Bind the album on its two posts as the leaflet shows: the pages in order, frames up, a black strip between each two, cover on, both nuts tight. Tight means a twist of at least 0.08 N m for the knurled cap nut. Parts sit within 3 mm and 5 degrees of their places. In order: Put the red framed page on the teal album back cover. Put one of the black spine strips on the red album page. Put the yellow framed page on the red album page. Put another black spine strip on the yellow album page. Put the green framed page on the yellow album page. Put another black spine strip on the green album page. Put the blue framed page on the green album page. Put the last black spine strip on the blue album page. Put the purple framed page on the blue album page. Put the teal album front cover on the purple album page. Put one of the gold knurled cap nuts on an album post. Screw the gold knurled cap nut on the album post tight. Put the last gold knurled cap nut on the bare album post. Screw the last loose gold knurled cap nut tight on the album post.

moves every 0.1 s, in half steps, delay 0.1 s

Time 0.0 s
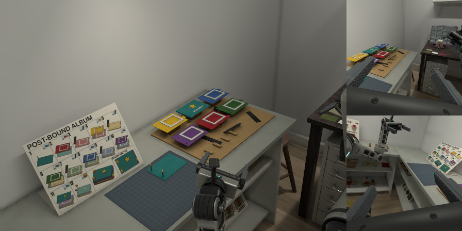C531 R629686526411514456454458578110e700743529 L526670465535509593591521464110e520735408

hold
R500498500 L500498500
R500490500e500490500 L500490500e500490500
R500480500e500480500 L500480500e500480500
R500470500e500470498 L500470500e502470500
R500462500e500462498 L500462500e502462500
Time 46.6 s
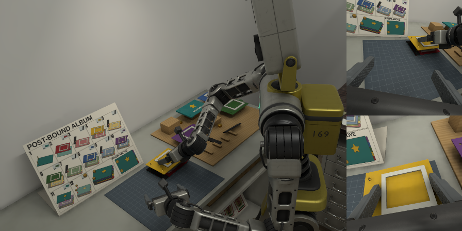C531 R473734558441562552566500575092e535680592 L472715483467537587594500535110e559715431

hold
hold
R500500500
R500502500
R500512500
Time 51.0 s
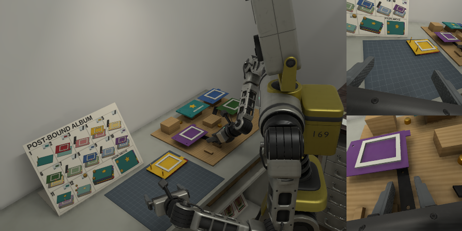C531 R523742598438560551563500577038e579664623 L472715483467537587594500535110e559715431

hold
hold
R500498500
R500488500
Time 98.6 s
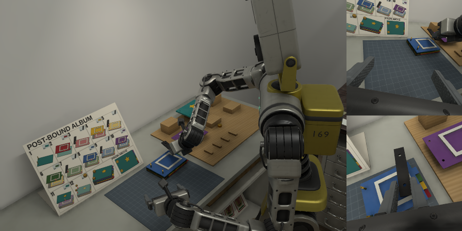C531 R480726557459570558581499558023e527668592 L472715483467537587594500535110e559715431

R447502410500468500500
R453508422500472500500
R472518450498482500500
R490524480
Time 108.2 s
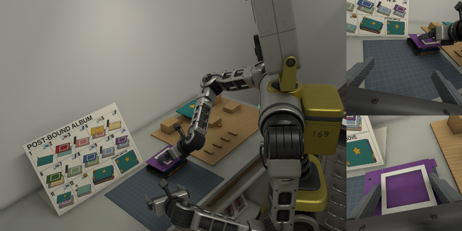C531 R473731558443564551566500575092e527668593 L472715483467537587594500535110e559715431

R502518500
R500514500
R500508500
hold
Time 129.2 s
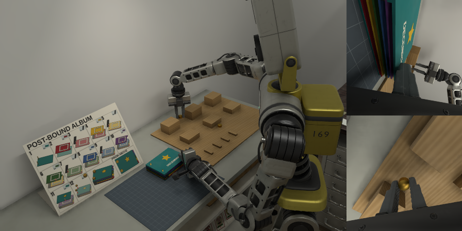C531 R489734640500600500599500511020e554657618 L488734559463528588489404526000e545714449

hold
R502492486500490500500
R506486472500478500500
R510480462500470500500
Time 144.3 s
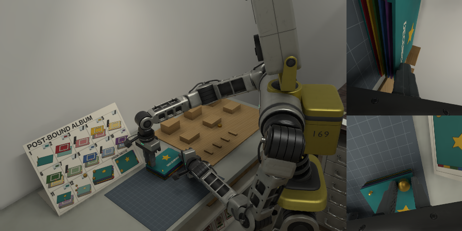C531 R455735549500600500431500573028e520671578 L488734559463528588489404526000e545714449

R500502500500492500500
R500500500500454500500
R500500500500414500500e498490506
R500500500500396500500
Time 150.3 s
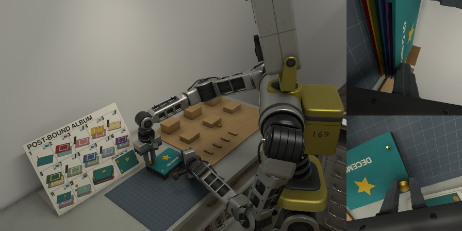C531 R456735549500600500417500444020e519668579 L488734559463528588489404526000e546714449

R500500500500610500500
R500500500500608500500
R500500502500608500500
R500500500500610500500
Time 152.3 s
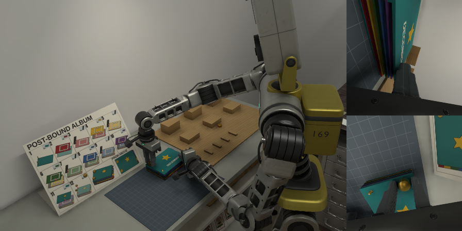C531 R456735549500600500427500568028e520671579 L488734559463528588489404526000e545714449

R500500500500396500500
R498500500500392500500e496486504
R498500500500390500500
R498500500500390500500
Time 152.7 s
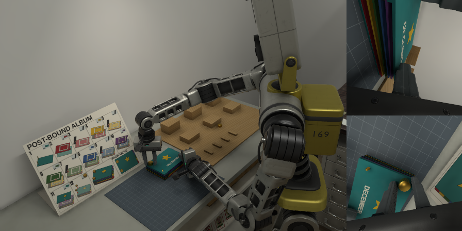C531 R455735549500600500400500497028e520669579 L488734559463528588489404526000e545714449

R500502500500392498500
R500500502500392498500
R500500500500390500500e496488504
R500500500500390500500
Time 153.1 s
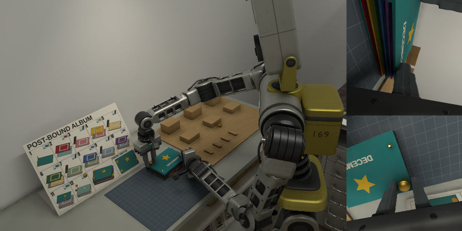C531 R456735549500600500434500425028e519668579 L488734559463528588489404526000e545714449

R500500500500392500500
R500500500500392500500
R500500500500390500500
R500500500500390500500e494488500
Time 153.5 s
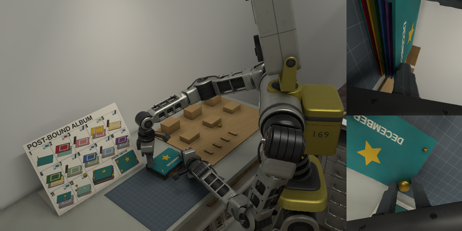C531 R456735549500600500511500401028e519666580 L488734559463528588489404526000e546714449

R500500502500392498500
R500500502500392498500
R500502500500390500500
R498500500500390500500
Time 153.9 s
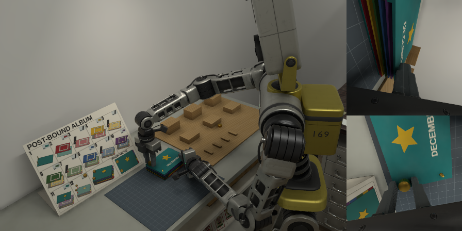C531 R456735549500600500580500440028e518664580 L488734559463528588489404526000e545714449

R498500500500392500500
R500500500500392500500e496490502
R500500500500390500500
R500500500500390500500
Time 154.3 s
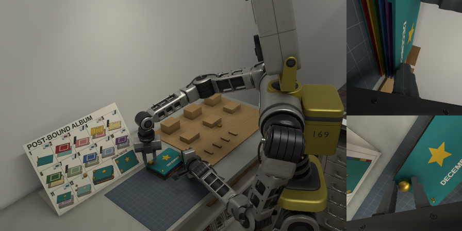C531 R456735549500600501598500518028e518663580 L488734559463528588489404526000e546714449

R500500500500392500500
R500500500500392500500
R500500500500392500500e496488500
R500500500500392500500
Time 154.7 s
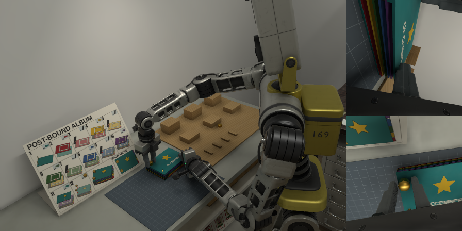C531 R456735549500600500553500585028e518663580 L488734559463528588489404526000e546714449

R498500500500390500500
R500502500500398498500
R500502500500436500500
hold
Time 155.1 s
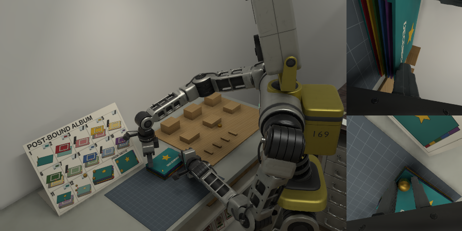C531 R456735549500600501481499598028e517661580 L488734559463528588489404526000e545714449

hold
R500500502500500498483
hold
hold
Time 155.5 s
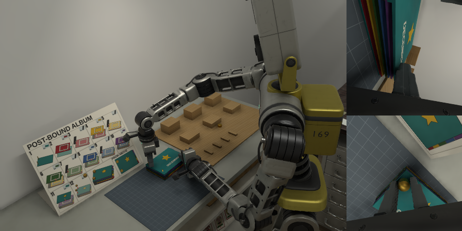C531 R456735549500600501476500597024e518662580 L488734559463528588489404526000e545714449

hold
R500500500500508500500
R500500500500546502500
R500500500500586502500
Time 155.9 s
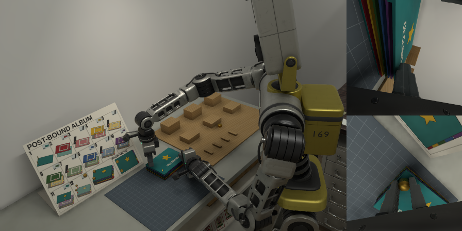C531 R456735549500600501483499599020e517662580 L488734559463528588489404526000e545714449

R500500500500606500500e498500498
R500500500500610500500
R500500500500608500500
R500500500500608500500
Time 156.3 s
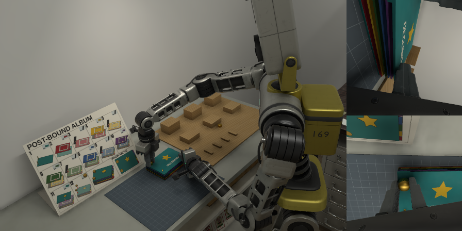C531 R456735549500600501558500582020e518662580 L488734559463528588489404526000e545714449

R500500500500610500500e500500500
R500500500500610500500
R500500500500608500500
R500500500500608500500
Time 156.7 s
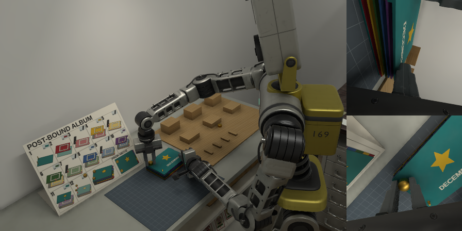C531 R456735549500600500599500513020e518663580 L488734559463528588489404526000e546714449

R500500500500610500500
R500500500500610500500e500500500
R500500500500608500500
R500500500500608500500
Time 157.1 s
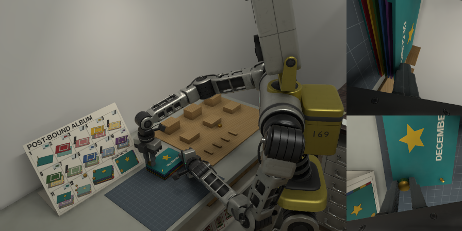C531 R455735549500600500577500436020e518664580 L488734559463528588489404526000e546714449

R500500500500610500500
R500500500500610500500
R500500500500608500500e500502500
R500500500502608500500
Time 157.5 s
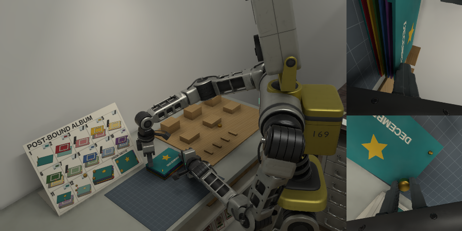C531 R455735549500600500506500400020e519666580 L488734559463528588489404526000e546714449

R500500500502608500500
R500500500500610500500
R500500500500610500500e502504500
R500500500500608500500
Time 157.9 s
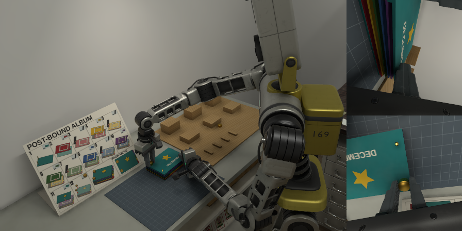C531 R455735549500600500431500428020e519667579 L488734559463528588489404526000e546714449

R500500498500608500500
R500500498500610500500
R500500498500610500500e502504498
R500500498500608500500
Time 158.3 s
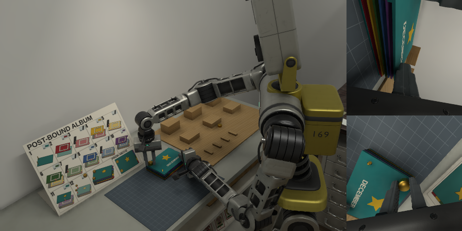C531 R456735549500600500400500502020e520669579 L488734559463528588489404526000e546714449

R500500498500608500500
R500500500500602500500
R500500500500564500500
hold
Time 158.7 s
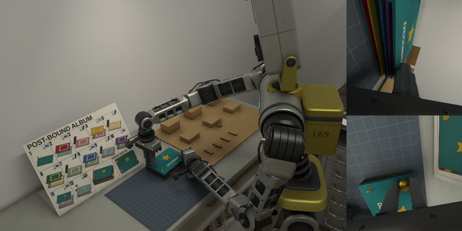C531 R456735549500600500428500570020e520671578 L488734559463528588489404526000e546714449

hold
hold
R500500500500500500514
R500500500500500500508
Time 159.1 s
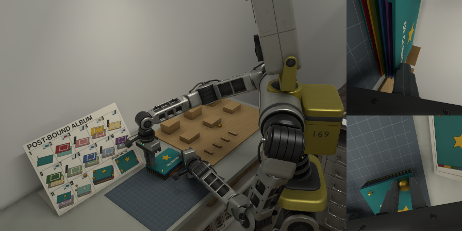C531 R456735549500600500431500572022e521671578 L488734559463528588489404526000e546714449

hold
hold
R500500500500476500500
R500500500500432500500e496490504
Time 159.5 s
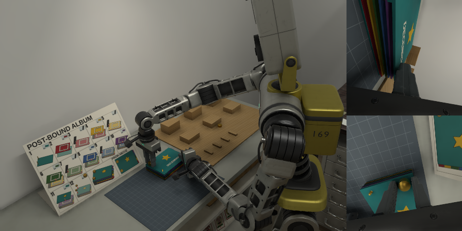C531 R456735549500600500430500571028e521671578 L488734559463528588489404526000e546714449

R498500500500402500500
R498500502500392500500
R500500500500392500500
R500500500500392500500e496488504
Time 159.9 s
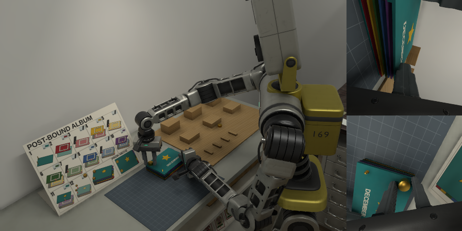C531 R455735549500600500400500507028e520669579 L488734559463528588489404526000e546714449

R500502500500390500500
R500500502500390500500
R500500500500392500500
R500500500500392500500
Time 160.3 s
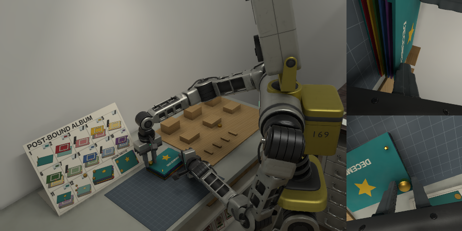C531 R456735549500600500427500431028e520668580 L488734559463528588489404526000e546714449

R500500500500392498500e496488498
R500500500500392498500
R498500500500392500500
R500502500500390500500
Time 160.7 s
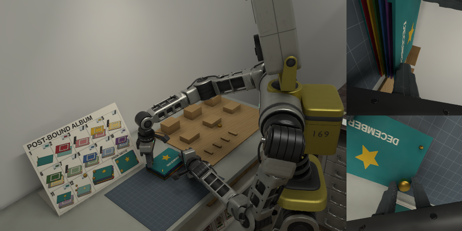C531 R456735549500600500490500400028e519666580 L488734559463528588489404526000e545714449

R500500500500390500500e496490502
R500500500500392500500
R500500502500392500500
R500500500500392500500
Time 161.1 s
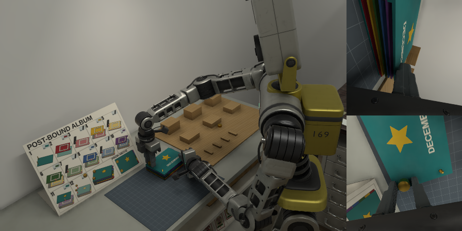C531 R456735549500600500574500432028e518664580 L488734559463528588489404526000e546714449

R498500500500392500500
R498500500500390500500e496490498
R500500500500390500500
R500500500500392500500
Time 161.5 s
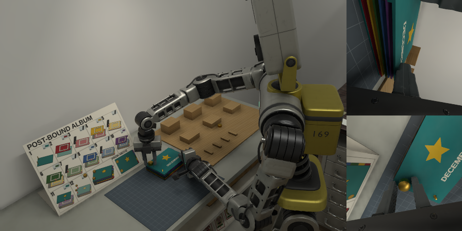C531 R455735549500600500600500508028e518663580 L488734559463528588489404526000e545714449

R500502502500392500500
R500502502500392500500
R500500500500392500500e496490500
R500500500500390500500
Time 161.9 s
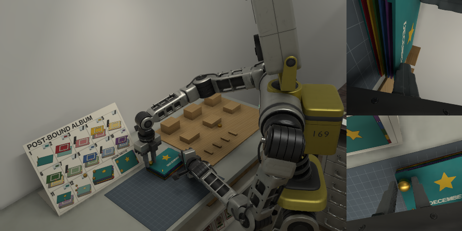C531 R456736549500600500562500578028e518663580 L488734559463528588489404526000e545714449

R498498500500390500500
R500500500500392500500
R500500498500416500500
R500502500500460500500
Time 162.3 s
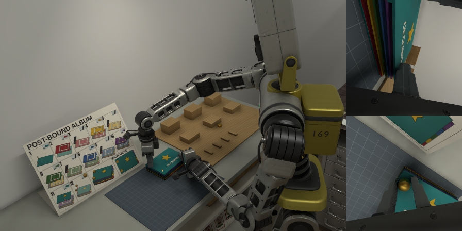C531 R456735549500600500487500599028e518662580 L488734559463528588489404526000e545714449

R500502500500490500500
hold
R500500500500500500472
hold
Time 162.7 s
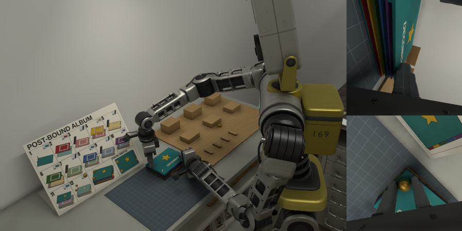C531 R456735549500600500477500597028e518662580 L488734559463528588489404526000e545714449

hold
hold
R500500500500526500500
R500500500500568500500e498496500
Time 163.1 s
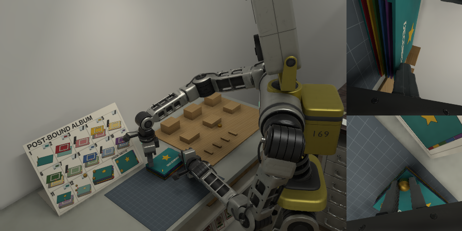C531 R456735549500600500479500598020e518662580 L488734559463528588489404526000e545714449

R500500500500598500500
R500500500500608500500
R500500500500610500500
R500500500500610500500
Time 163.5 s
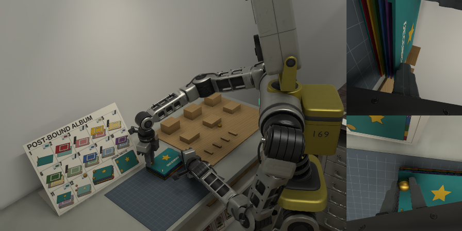C531 R456735549500600500540500592020e518662580 L488734559463528588489404526000e545714449

R500500500500610500500e500500500
R500500500500608500500
R500500500500608500500
R500500500500610500500
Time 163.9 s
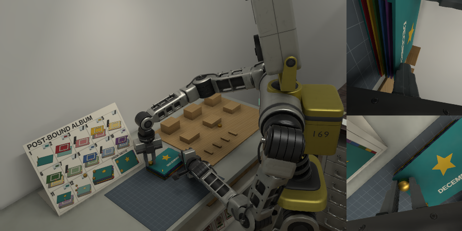C531 R456735549500600500597500523020e518663580 L488734559463528588489404526000e545714449

R500500500500610500500e500502500
R500500500500610500500
R500500500500610500500
R500500500500610500500
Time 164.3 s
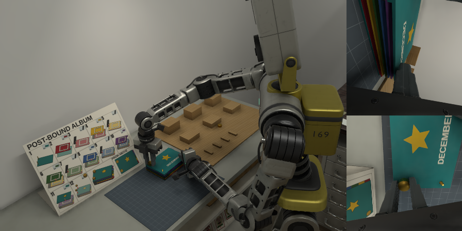C531 R455735549500600500583500444021e518664580 L488734559463528588489404526000e546714449

R500500500500610500500e500502498
R502500500500610500500
R502500500500586500500
R500500500500542500500
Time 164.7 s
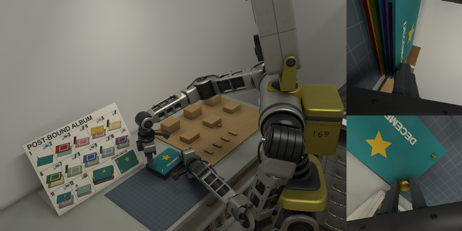C531 R456735549500600501518501402021e519665580 L488734559463528588489404526000e545714449

R498500498500512500500
hold
hold
R500500500498500500515
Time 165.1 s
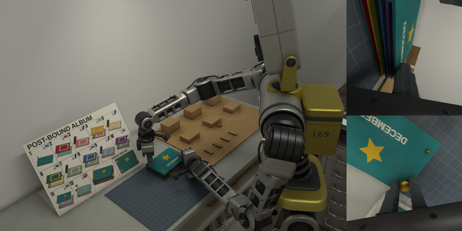C531 R456735549500600501507501400020e519666580 L488734559463528588489404526000e545714449

R500500500498500500510
hold
hold
R500494500
R500482500
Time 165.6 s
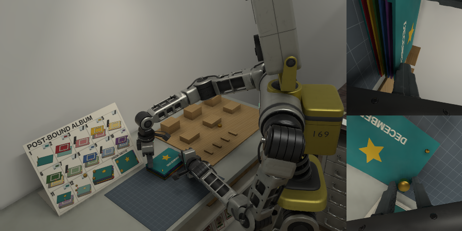C531 R456735549500600500507500400030e519666580 L488734559463528588489404526000e545714449

R498472500
R500474502
R500482500500478500508
R498492500500440500500
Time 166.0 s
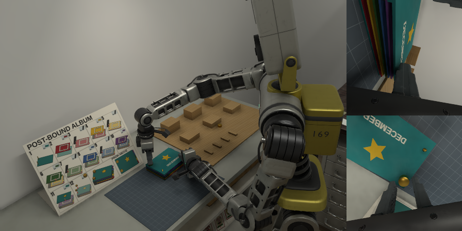C531 R456731549500600500507500400030e519664581 L488734559463528588489404526000e545714449

R508498508500430500500e500490512
R522502522500450500500
R536502536500466500500
R548502546500466500500
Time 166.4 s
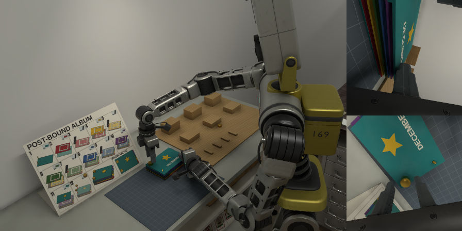C531 R458729551500600500547500412038e520662585 L488734559463528588489404526000e545714449

R554500551500464500500
R554502551500464498500
R554502551500464498500
R554502551500464498500
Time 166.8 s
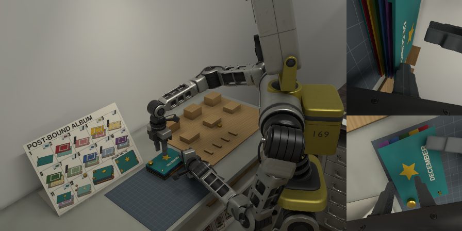C531 R469730561500600500568500427038e529662599 L488734559463528588489404526000e545714449

R554500551500464500500
R554502549500464500500
R554502551500462498500e552482544
R552502552500462498500
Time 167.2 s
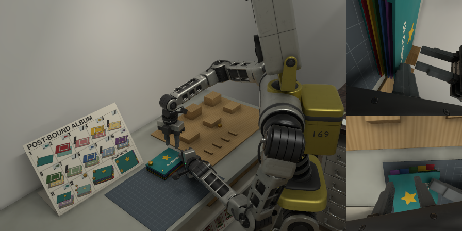C531 R481730572499600500586501449038e541660610 L488734559463528588489404526000e545714449

R552500552500464500500
R554500551500464500500
R554502551500464500500
R554502549500464498500
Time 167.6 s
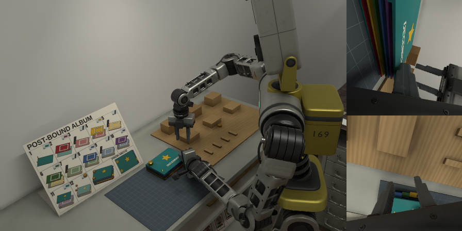C531 R493730584500600500597500475038e554656618 L488734559463528588489404526000e545714449

R554502551500464498500
R552502552500462500500
R552502552500462500500
R554500551500464500500
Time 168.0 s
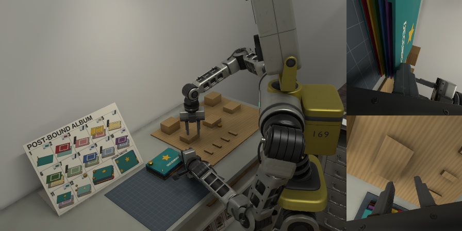C531 R505730595500600500600500503038e567653623 L488734559463528588489404526000e546714449

R554500551500464500500
R554502551500462500500
R552502552500462500500
R554500551500464498500
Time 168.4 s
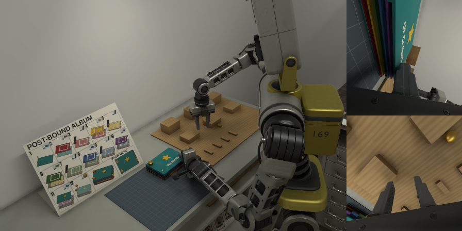C531 R517730606499600500595500531038e581649626 L488734559463528588489404526000e546714449

R554500551500464498500
R552500552500462500500
R554504551500462500500
R554508549502464500500
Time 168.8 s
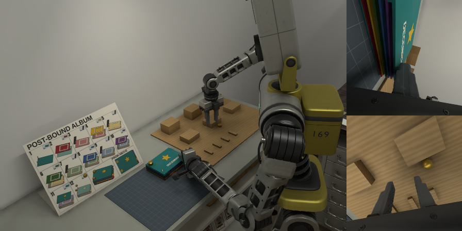C531 R529730617500600500583500556038e593644625 L488734559463528588489404526000e546714449

R542514540502470500500
R524524524500484500500
R508524510500494500500
hold
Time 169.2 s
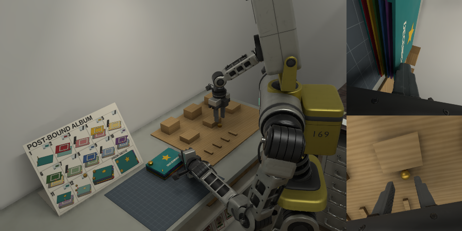C531 R538733626500600500569500572038e600641624 L488734559463528588489404526000e545714449

hold
hold
R498514500
R498528500
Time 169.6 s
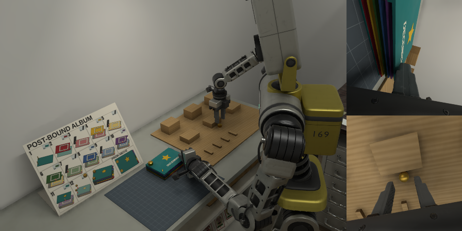C531 R538735626500600501569500572038e599641624 L488734559463528588489404526000e546714449

R498530500
R500526502
R500522502
R500516500498500500500
